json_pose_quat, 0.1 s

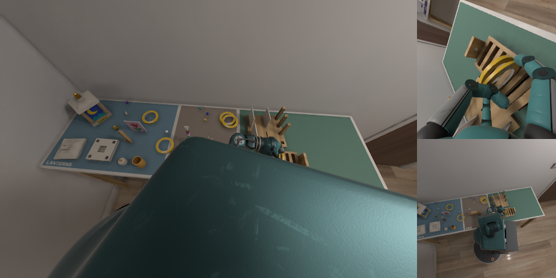R -199 -408 119, -75 -16 -64, 63 14 -77, 90, tips 0 28 104, 57 33 154, -57 33 154. Base. Head -72 61. Camera 50 -62 740, 15 -46 -88, -95 -31 0
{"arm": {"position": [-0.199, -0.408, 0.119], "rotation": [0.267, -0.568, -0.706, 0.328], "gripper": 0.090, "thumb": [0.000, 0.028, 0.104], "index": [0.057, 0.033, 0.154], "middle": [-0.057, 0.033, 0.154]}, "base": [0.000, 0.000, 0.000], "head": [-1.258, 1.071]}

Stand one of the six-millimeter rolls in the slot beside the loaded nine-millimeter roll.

{"arm": {"position": [-0.199, -0.408, 0.102], "rotation": [0.266, -0.567, -0.707, 0.328], "gripper": 0.075, "index": [0.039, 0.023, 0.155], "middle": [-0.040, 0.023, 0.155]}}
